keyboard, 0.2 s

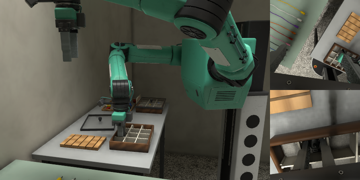R -58 401 865, 0 100 0, 20 0 98, 21. L -181 45 642, 0 100 0, -10 0 99, 110. Camera 419, 0 22 97, 100 1 0

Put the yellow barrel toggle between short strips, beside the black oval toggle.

R> r11 z12
